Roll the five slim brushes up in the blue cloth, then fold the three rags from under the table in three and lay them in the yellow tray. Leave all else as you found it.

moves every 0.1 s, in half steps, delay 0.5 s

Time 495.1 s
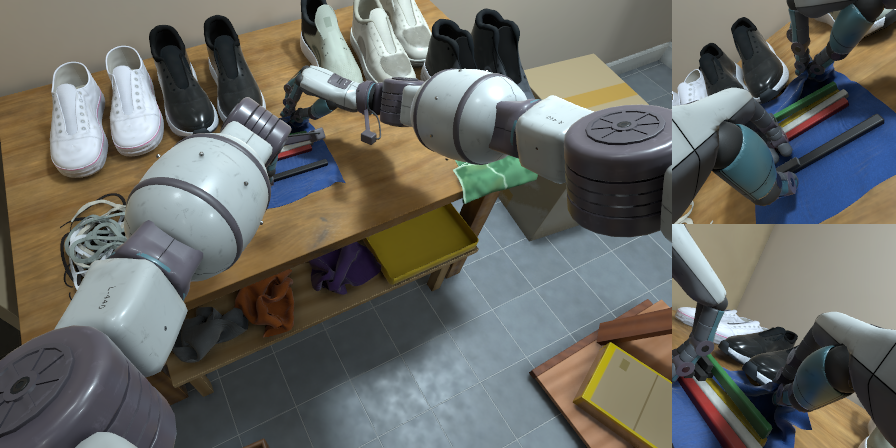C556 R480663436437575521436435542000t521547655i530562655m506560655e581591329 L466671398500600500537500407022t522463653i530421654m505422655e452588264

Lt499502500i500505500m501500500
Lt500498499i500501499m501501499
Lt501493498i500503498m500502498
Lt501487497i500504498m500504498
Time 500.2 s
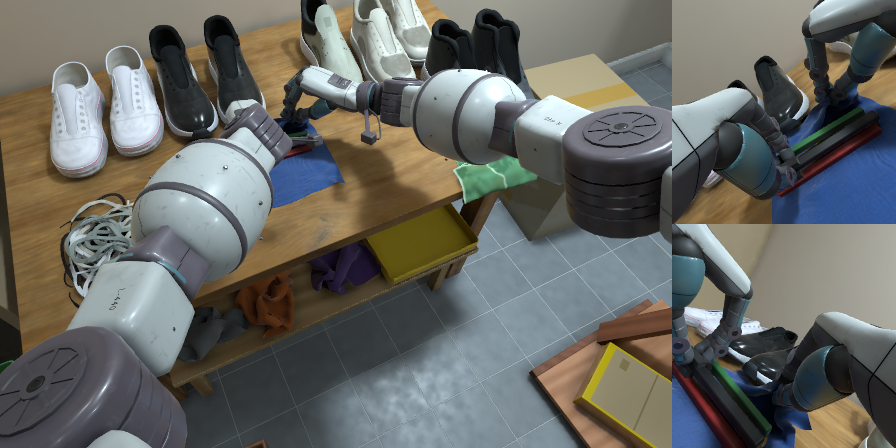C556 R480663436437575521436435542000t521547655i530562655m506560655e581591329 L460666409485597520532524408007t522458653i530429655m505430655e453589264

Li500496500
Lt500501500
Lt500499500
hold
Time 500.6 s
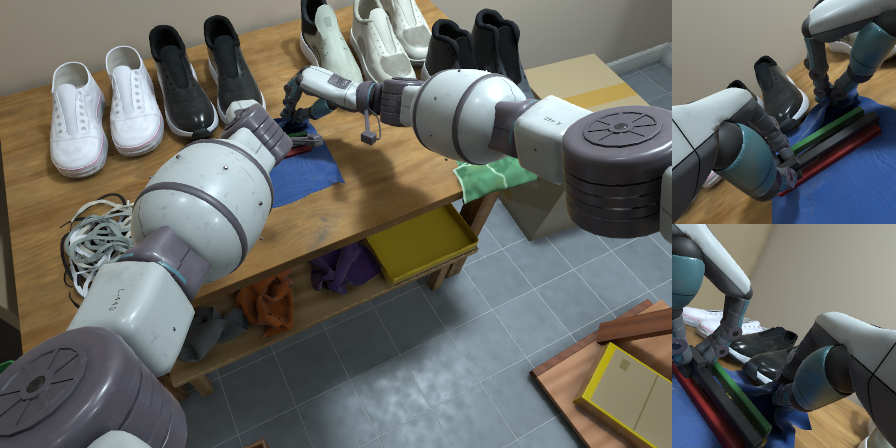C556 R480663436437575521436435542000t521547655i530562655m506560655e581591329 L460666409485597520532524408010t522459653i530428654m505429654e453589264

hold
hold
hold
hold
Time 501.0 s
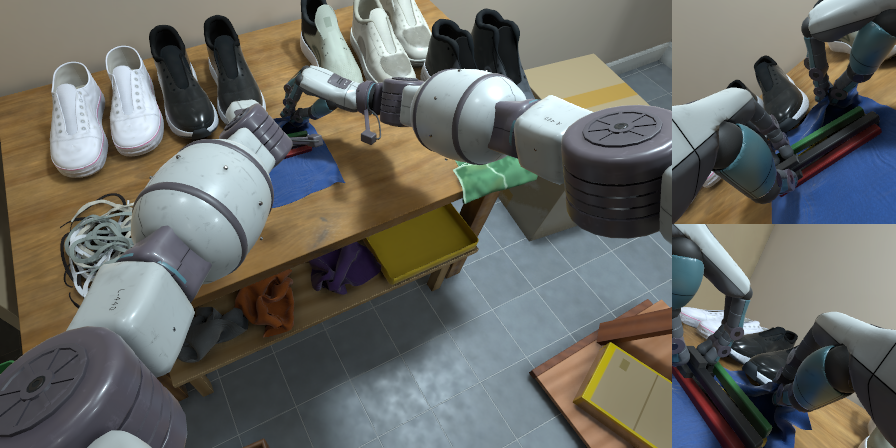C556 R480663436437575521436435542000t521547655i530562655m506560655e581591329 L460666409485597520532524408015t522461653i530424654m505426654e453589264

Li500501500
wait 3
L502498499
L502494499
L500490500e494488502
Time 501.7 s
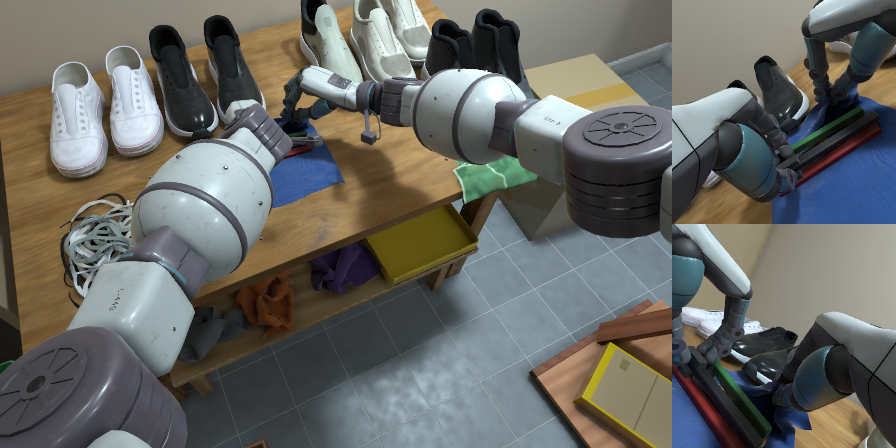C556 R480663436437575521436435542000t521547655i530562655m506560655e581591329 L460666409485597520532524408014t522460653i530424654m505426654e453589264

L499484498i500499500m500498500
L501480498m500497500
L501480496t500501500
L499480498i500499500
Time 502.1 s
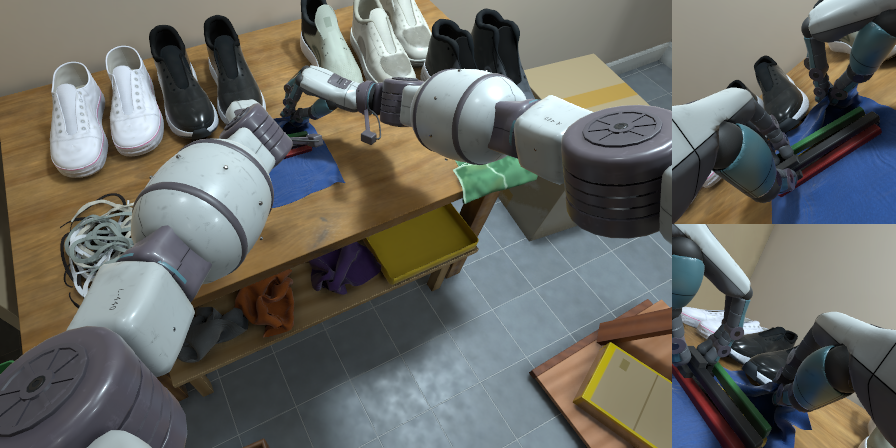C556 R480663436437575521436435542000t521547655i530562655m506560655e581591329 L460666409485597520532524408014t522460653i530425654m505426654e453589264

L499482498
L504488499
hold
hold
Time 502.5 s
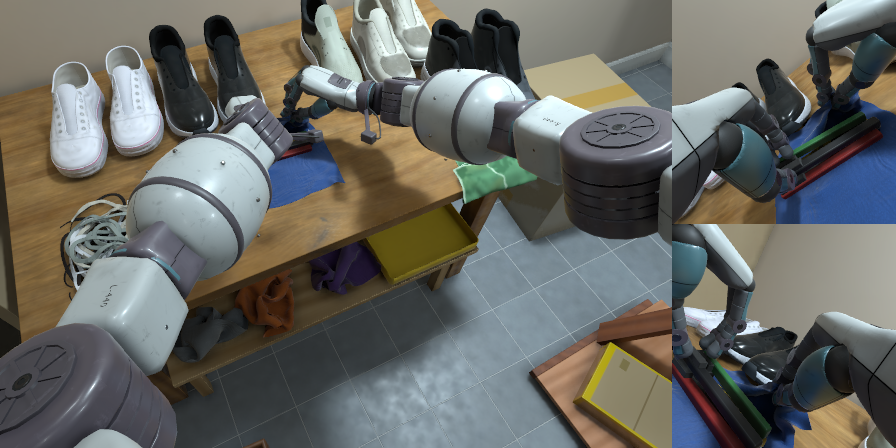C556 R480663436437575521436435542000t521547655i530562655m506560655e580592329 L460663409485597521532524408015t522460653i530424654m505425654e452587264

hold
R499496498500502500500 L499498498502502499500t500504500i500496500m500496500
R499492496 L498496494506502500500t500508500i500492500m500492500
R505484494498504501500 L498496492510504499500t500509500i500491500m500491500
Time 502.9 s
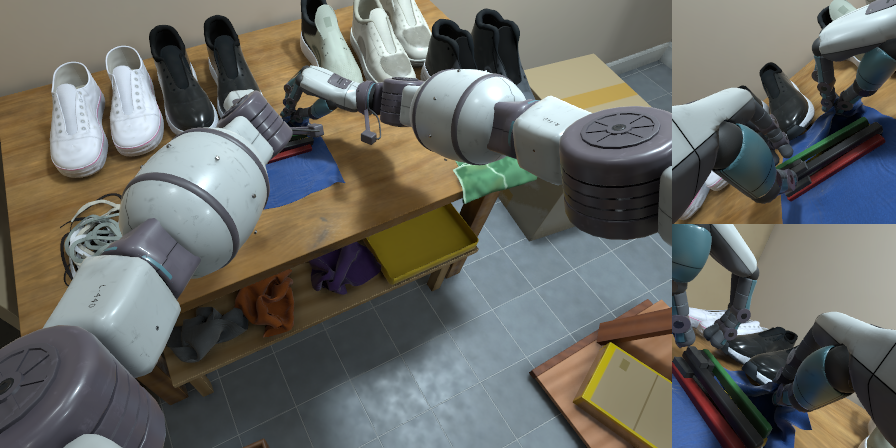C556 R480663436437575521436435542000t521547655i530562655m506560655e580592329 L461659408485597521532524408017t522461653i530424654m505423654e450586263

R500482485498504501500 L502496491513506500500
R502478487500504500500 L497496489515504500500
R500480485500502500500 L501496489514504498500
R504484484500504500500 L495496491515504500500
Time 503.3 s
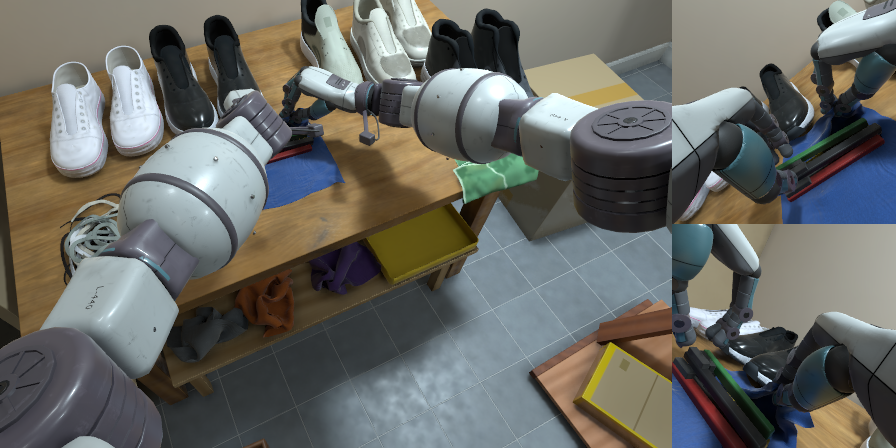C556 R480663436438575521436436542000t521547655i530562655m506560655e583591330 L460659408486597522531525408021t522463653i530421654m505421654e450586263

R503484482501504502500 L498496492516506499500
R505488482502504501500 L499500490515506500500
R503486482502504501500 L499496490515506500500e489516472
R504490478502506501500 L500496492514506498500
